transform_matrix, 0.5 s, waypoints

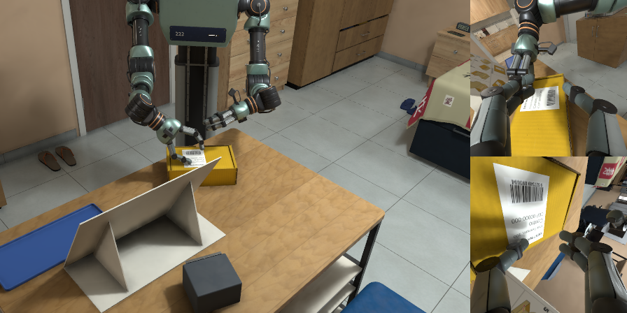R 674 -2 116, 11 78 -62, -27 62 73, 48, tips 0 -41 147, 12 24 147, -12 24 147. L 580 41 172, 25 -91 -32, -93 -14 -34, 44, tips 0 31 145, 12 -30 147, -12 -30 147. Base. Camera 1949 -9 955, -83 9 -56, 7 100 7
right matrix: -0.955 -0.273 0.114 0.674 -0.085 0.622 0.778 -0.002 -0.283 0.734 -0.617 0.116; gripper: 0.048; thumb: 0.000 -0.041 0.147; index: 0.012 0.024 0.147; middle: -0.012 0.024 0.147
left matrix: -0.265 -0.931 0.252 0.580 -0.387 -0.137 -0.912 0.041 0.883 -0.339 -0.324 0.172; gripper: 0.044; thumb: 0.000 0.031 0.145; index: 0.012 -0.030 0.147; middle: -0.012 -0.030 0.147
base: 0.000 0.000 0.000

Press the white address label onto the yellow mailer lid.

right matrix: -0.983 -0.181 0.034 0.645 -0.088 0.628 0.773 -0.001 -0.161 0.757 -0.634 0.087; gripper: 0.054; thumb: 0.000 -0.045 0.147; middle: -0.012 0.025 0.147
left matrix: -0.261 -0.932 0.250 0.527 -0.381 -0.138 -0.914 0.113 0.887 -0.334 -0.320 0.224; gripper: 0.045; index: 0.012 -0.031 0.147
base: 0.000 0.000 -0.001
